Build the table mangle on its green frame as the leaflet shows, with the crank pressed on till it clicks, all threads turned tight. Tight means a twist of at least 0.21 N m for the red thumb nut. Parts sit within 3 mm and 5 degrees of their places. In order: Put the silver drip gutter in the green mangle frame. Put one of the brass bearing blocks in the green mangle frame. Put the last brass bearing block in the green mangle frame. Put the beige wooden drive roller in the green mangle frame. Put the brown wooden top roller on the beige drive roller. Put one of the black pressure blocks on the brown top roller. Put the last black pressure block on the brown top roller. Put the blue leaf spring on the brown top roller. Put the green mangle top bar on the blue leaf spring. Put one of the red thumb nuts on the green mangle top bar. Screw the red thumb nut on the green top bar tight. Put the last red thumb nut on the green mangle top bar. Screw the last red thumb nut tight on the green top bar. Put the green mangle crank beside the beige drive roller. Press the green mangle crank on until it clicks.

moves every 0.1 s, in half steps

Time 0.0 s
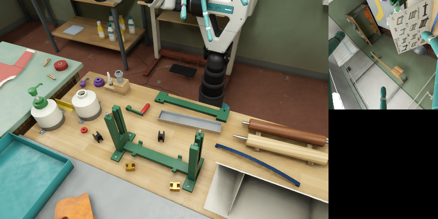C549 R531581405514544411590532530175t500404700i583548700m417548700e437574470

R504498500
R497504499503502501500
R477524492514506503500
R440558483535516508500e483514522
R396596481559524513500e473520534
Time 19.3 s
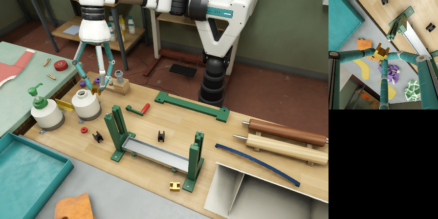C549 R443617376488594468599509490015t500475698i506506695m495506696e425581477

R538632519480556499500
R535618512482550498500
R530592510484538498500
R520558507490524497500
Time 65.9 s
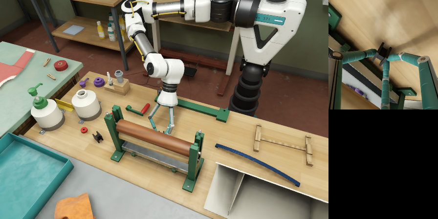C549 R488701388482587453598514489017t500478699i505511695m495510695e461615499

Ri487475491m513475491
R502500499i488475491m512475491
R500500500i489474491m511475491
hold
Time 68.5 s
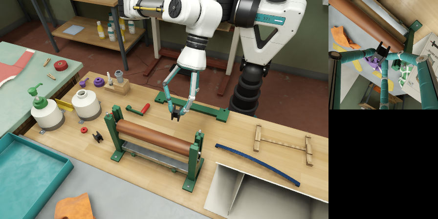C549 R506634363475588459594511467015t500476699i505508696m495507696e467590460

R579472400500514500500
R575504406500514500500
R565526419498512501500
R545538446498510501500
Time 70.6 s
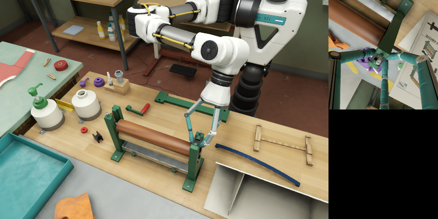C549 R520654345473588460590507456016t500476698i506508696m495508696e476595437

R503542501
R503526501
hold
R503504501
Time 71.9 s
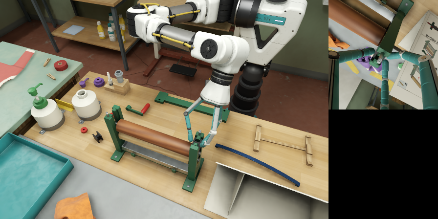C549 R520652346473588460590507456023t500472698i509510696m492510696e476595437

R503382501502488499500t500490501i522508503m481507503e501448514
R491376506506482498500t500494500i516506502m484505502
R477380511508476499500t500504500i503500501m495500501
R445406524508474499500t500507500i498498500
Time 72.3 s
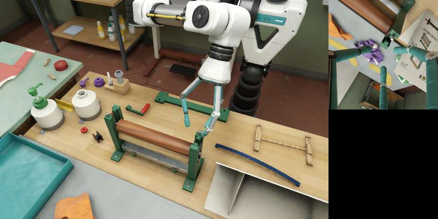C549 R518630346478589460594508466050t500467699i526516699m474515699e477587440

R416438537508472499500
R390466549507472497500
R376484555507472497500
R370492557506472498500
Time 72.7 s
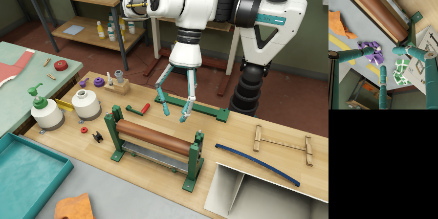C549 R503625353485591461598507480046t500470699i526515699m475515699e470588453

R368498558506472498500
R368496558506472498500e467530597
R368498558506472498500e475522589
R370498557504472499500e481520583
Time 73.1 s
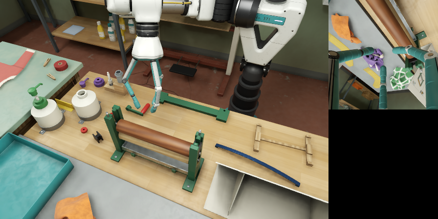C549 R478625364494592462600505499046t500470699i526515699m475515699e464593469

R371498559504472499500e485524570
R371498559504472499500e489522560
R368498558504472499500
R370498557501472497500
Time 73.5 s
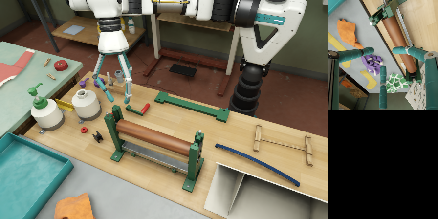C549 R459625372501593463599504513046t500470699i526515699m475515699e462596479

R372502557499472498500
R385520551499472498500
R398544546500472500500
R419576536500472500500
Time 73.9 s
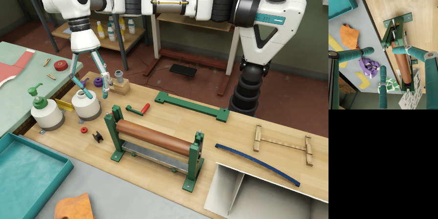C549 R438629382510593464595502531046t500470699i526515699m475515699e461598483

R438604528499472498500
R449622522499472498500
R455630522499472498500
R456632519497472497500
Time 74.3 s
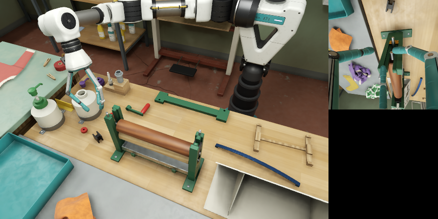C549 R429649385517593466589500546046t500470699i526515699m475515699e460605485

R459634520497472497500
R456634519495472498500
R458632519495472498500
R459630520495474498500
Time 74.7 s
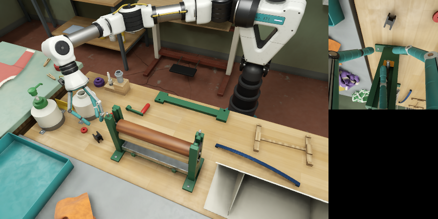C549 R422672388525591467580500560046t500470699i526515699m475515699e461614483

R462622519495476498500
R470600516495480498500
R479570512497486499500
R490538508498492501500
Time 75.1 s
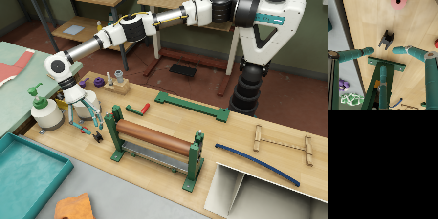C549 R416688391531590468573500569046t500470699i526515699m475515699e462621475

hold
hold
hold
hold
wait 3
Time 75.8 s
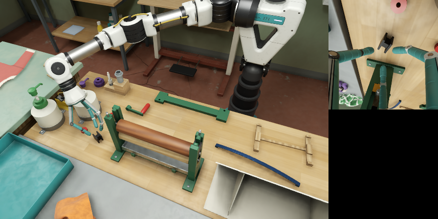C549 R416690391530590468572500569046t500470699i526515699m475515699e462622474

hold
R507510502500498500500
R507524502
R507544502
R507552502
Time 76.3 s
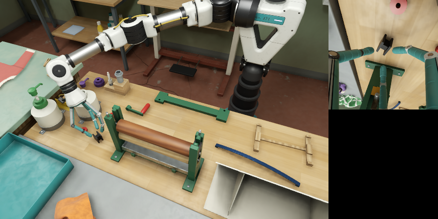C549 R416693391531590469572500570046t500470699i526515699m475515699e463623474

R505546502500500500500
R505534502t500502500i498499500m502499500
R505518502t500508500i493496500m507496500
R505508502t500511500i490494500m510494500
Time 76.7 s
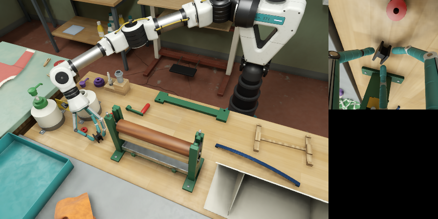C549 R417700391531590469572500570040t500473699i523514699m477513699e463626472

Rt500511500i490494500m510494500
Rt500504498i495497498m505496498
Rt500515494i484488492m517488492
Rt500527489i472480485m529480485
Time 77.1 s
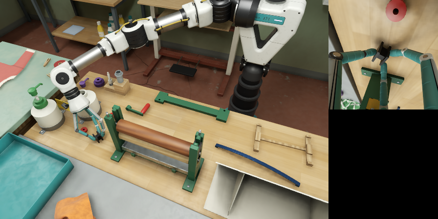C549 R417701391531590469572500570026t500477699i514511698m486511698e463627472

Rt500530488i473480486m528479485
Rt500534487i482479490m517478490
R504492500t500531489i486478492m513477492
R504482500i487476491m512475491
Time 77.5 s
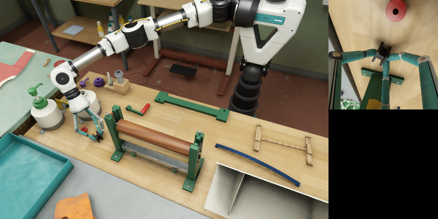C549 R417701391531590469572500570016t500478698i505510695m496510695e463627472

R509462501503506501500m511475491
R514434499503514503500i488476491m510475491
R523406498506526504500t500532488i490476491m509474491
R530382495507536506500e485446562
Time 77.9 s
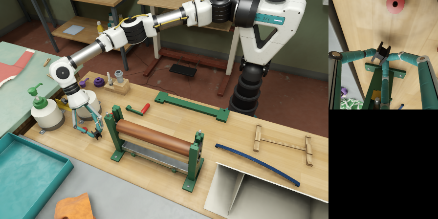C549 R418693391528591468576500565015t500477699i505509695m496509695e462623478

R538368492509546505500t500532489i478482487m522481487
R541362490509550505500
R543362490506554504500
R541362490504554505500t500531489i478480487
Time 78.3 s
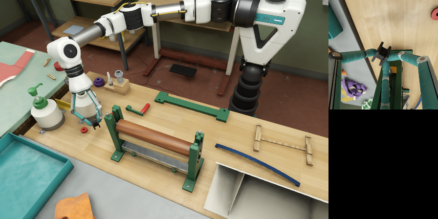C549 R423671389515593467591500542016t500478698i504510695m496510695e460613488

R541360488502554506500
R541360488501554504500
R542362488500554504500
R546368486497556503500
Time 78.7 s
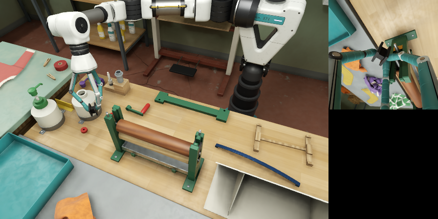C549 R427651387503594465599502516016t500478698i504509695m496510695e460606492

R558386484495556504500
R577412476493556505500
R587454470493554505500e502476493
R590496467491554504500i479479487m521479487e500490496
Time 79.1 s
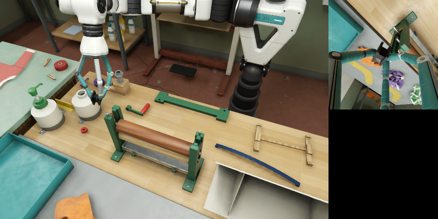C549 R436634384489592463599505484016t500478698i504509695m496510695e461601491

R576526475490546502500
R554540483490536502500
R529534493494524500500
R514520499
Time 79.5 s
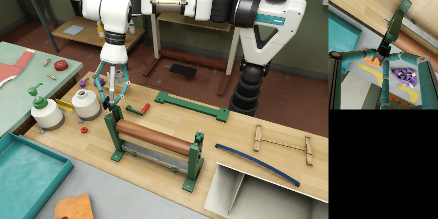C549 R447638379477590463591505458016t500477698i504509695m496509695e461601491

hold
hold
hold
hold
hold
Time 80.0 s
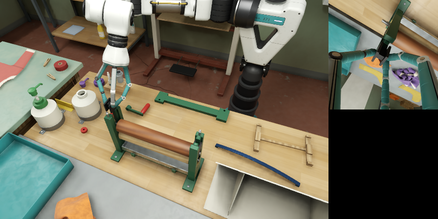C549 R447640379477590463590505456016t500477698i504509695m496509695e461601491

hold
R502498499
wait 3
R503496501
Rm520478487
hold
R503498501
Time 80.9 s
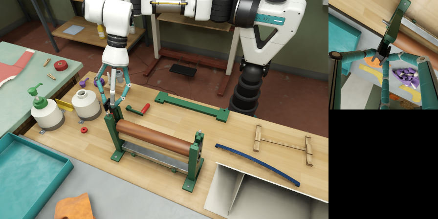C549 R447640379477590463590505456016t500477698i504509695m496509695e461601491

R502502499498500501500
R502508499
R504514499497500499500
R504522500
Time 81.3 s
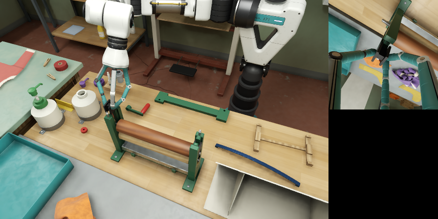C549 R447641379477590462590505456016t500477698i504509695m496509695e461602491

R504530500
R503542501
R503558501
R503566501
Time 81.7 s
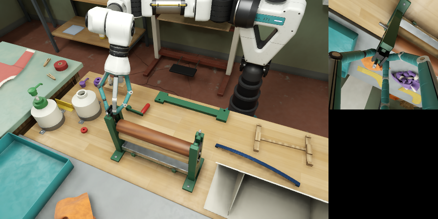C549 R447649378478590462590504456016t500477698i504509695m496509695e460604493

R503560501
R503546501
R503528501
R503516501498500501500
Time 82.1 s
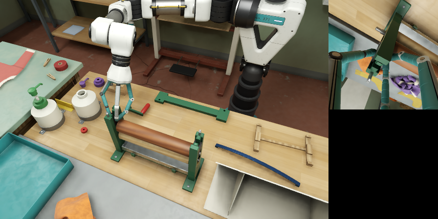C549 R447657379477590462590504456016t500477698i504509695m496509695e460607494

Ri480478487m520477487
hold
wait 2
R503496501t500516495i489489494m510488494
R503492501t500501500i500500501m500500501
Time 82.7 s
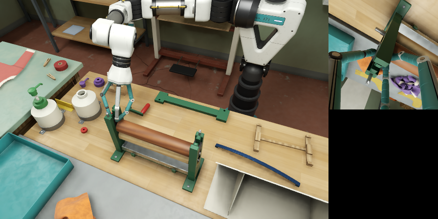C549 R447658379477589461590504456016t500477698i505509695m496509696e460607495

R504482500t500499500i501500500m499500500
R504468500t500499500i501500500m499500500
R508446499501500502500t500498499i501500499m498500499
R516428498503498503500t500498500i502501500m498501500
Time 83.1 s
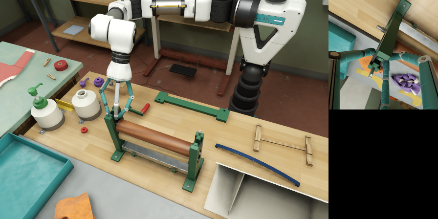C549 R447653378477589461590504456021t500474698i506511696m494511696e460606494

R544432491509490505500t500491501i516506502m484506502e500474468
R576448485512482508500t500489501i519506503m480506503e501472459
R610470479515474511500t500491500i516504502
R632488476516468513500t500504500i502497502m497497502
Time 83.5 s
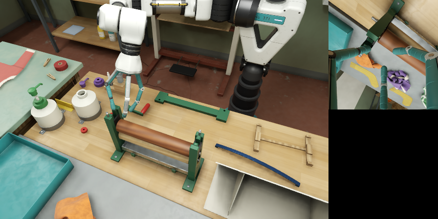C549 R459645376476591465593511466052t500462699i525516698m475517699e461602488

R642498474515466511500t500512500i499497501m502497501
R647500475510462509500i497497501
R647498475507462508500t500503499i494497499m506496499
R648498477506460504500t500510497i483491495m516490495e511488435
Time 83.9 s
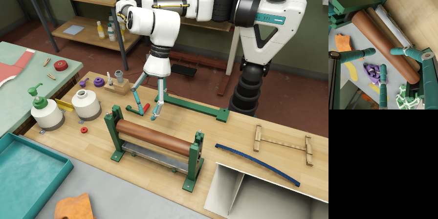C549 R483645372478591465598518487035t500474699i519511699m480511699e461600476

R647498475506460504500t500501500i501500500m499500500
R647498475505460502500i506503502m494503502
R647500475503460503500
R645506476503458501500
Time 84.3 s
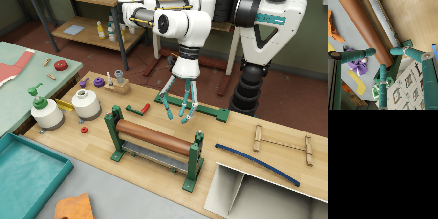C549 R507646367485592464597520510037t500475699i521512700m478512700e464598463

R639522476503458501500
R633542478501460504500e524510430
R625562479501460504500e527520431
R621576481500460504500e529528433
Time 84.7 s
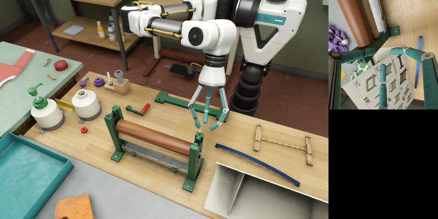C549 R529653363491592462592522533037t500475699i522512700m478512700e469599450

R619584481501460504500e531536432
R619586479501460504500
R619586479506458504500
R619586479513460506500
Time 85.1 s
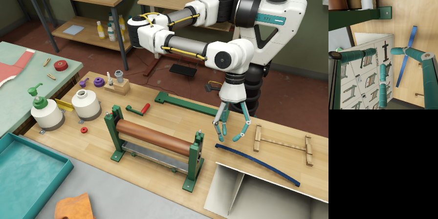C549 R549668360498593463581523554037t500475699i522512700m478512700e476604437

R619586475524460506500
R618584471533460507500
R618584471543460507500
R611578472545462506500
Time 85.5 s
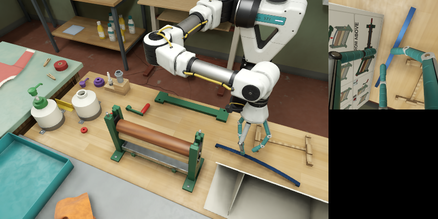C549 R566681356500598479568516572037t500475699i522512700m478512700e490611419

R592564477541468506500
R569546484531478503500
R540526493518486502500
R518510497508494499500
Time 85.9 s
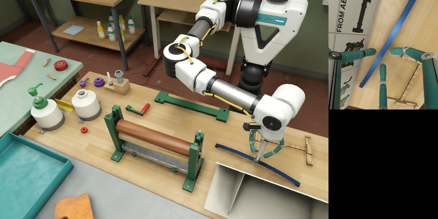C549 R578690354500600499556501583037t500475699i522512700m478512700e506616407

hold
R503498501
hold
hold
R503508503
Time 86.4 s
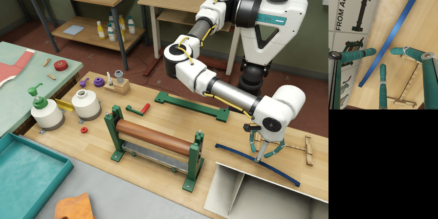C549 R579690354500600500555500583037t500475699i522512700m478512700e507616406

R501520504
R501534504
R501542504498500501500
R501538504
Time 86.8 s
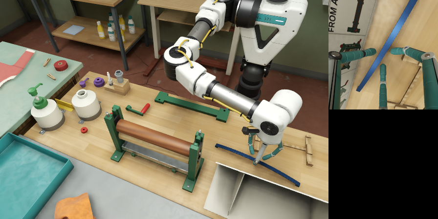C549 R579696355500600500555500583037t500475699i522512700m478512700e507619407

R501526504t500502501i497498500m503498500
R503514501t500507501i492496500m508496500
R503508501t500512500i489494500m511494500
Rt500513500i489494500m511494500
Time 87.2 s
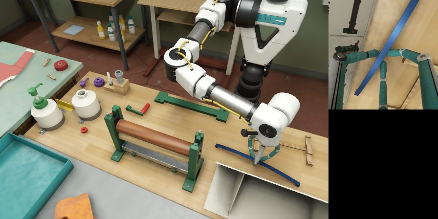C549 R579699355500600499555500583021t500483700i515509700m485509700e506621407

Rt500507498i493495497m508495497
Rt500512495i486491493m515490493
Rt500519491i478486488m522486488
Rt500520491i480486489m520486489
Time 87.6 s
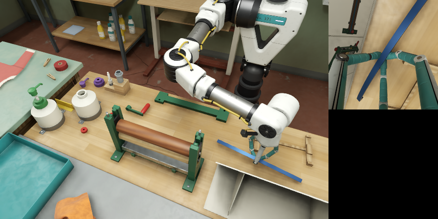C549 R579700355500600499555500583001t500491697i504503696m496503696e506621407

Rt500517494i482489491m518489491
hold
Rt500512496
R503492501t500493503i505503503m495504503
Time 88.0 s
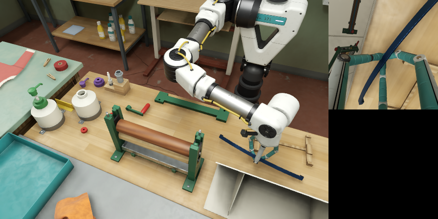C549 R579699355500600499555501583000t500495696i504502696m496501696e506621407

R502484499t500500501i495498499m505499499
R494468500t500493503i504503503m496503503
R477448502500498500500t500502500i498499500m502499500
R457426506t500510496i489493495m512493495
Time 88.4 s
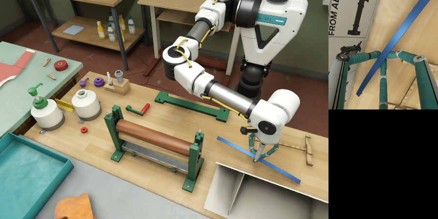C549 R577694355500600499555501584004t500489699i506504698m494504698e505619408

R435412508500496500500t500519492i479487489m522487489
R421404507500496500500i481489491m519488490
R411402509503494501500t500514495i482491492m518490491
R409400510t500513495i483491492
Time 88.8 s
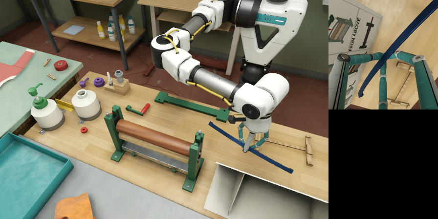C549 R563679356500600499553500585000t500494697i504502697m496502697e496611413

R407398509503496501500t500494502i504503502m497502502
R409400510501496502500t500501500i496498499m505497499
R409400508500494500500t500508497i488494495m513493494e453446551
R409400510t500514495i483490492m518490491e456448552
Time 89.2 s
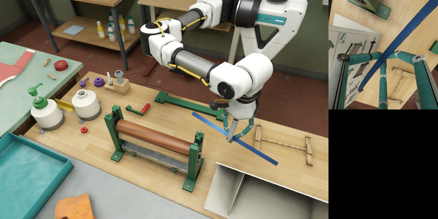C549 R550665357500600500551500586000t500492698i505502698m496502698e488603421

R409400508500494500500t500511495i485492493m516491492
R407404509t500510496i486493494m514492493
R403412510501494502500t500509497i487494495m513493494
R395424511e466454556
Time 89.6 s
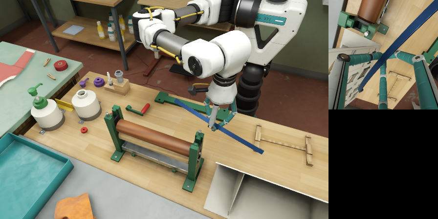C549 R531648359500600500548500588000t500493697i504502697m496502698e482595429

R387436512501494502500e467458558
R378446511t500508497i488494495m513493495e468464560
R376454512501494502500i489494495m512494495
R374460513t500507498i490495496m511494496
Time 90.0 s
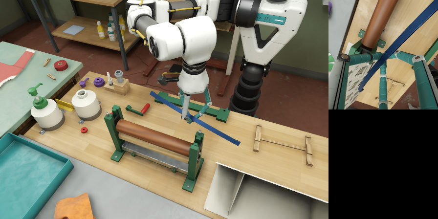C549 R511639361500600500545500589000t500493698i504502698m496502698e476589439

R374462513501494502500t500506498m510495496e475480546
R376464512i491496497m509495496e481476546
R380466511500496500500t500505498i492496497e486478540
R399480510500496500500t500504499i493497498m507496497e489488528
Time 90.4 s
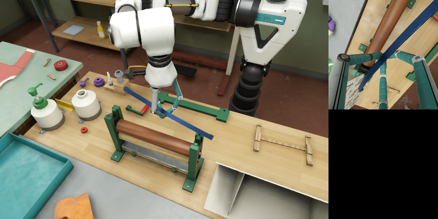C549 R490634362500600500543500590000t500493698i505502698m496502698e473586446

R424502508i494498498
R455520505t500503499m506497498
R480526504t500503499i495498498m505497498
R494520502499500503500t500502500i497499499m504498499
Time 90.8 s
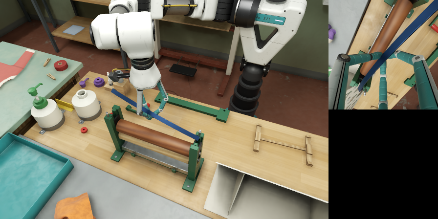C549 R482637363501600500542500591000t500492698i505502698m495502699e472586449

Rt500501500m503499499
R503502501i498500500
Rt500501500i498500500m502499499
Ri499500500
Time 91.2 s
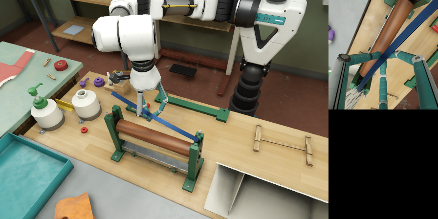C549 R481638363500600500542500591001t500491699i506503699m495503699e471587450

Rt500501500m501499500
Rt500501500i499500500m501500500
R505496502496498501500t500501500
R505498502493496503500t500500499
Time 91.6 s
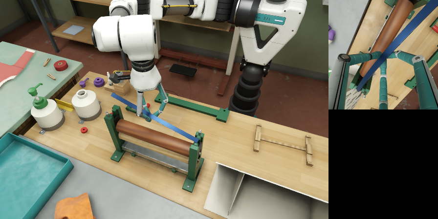C549 R482639363499600499541501591002t500490700i506504700m495504700e471587450

R504498505484496504500
R503500507478494504500t500501500i500499500m501499500
R504502509474494506500
R504502509472492506500
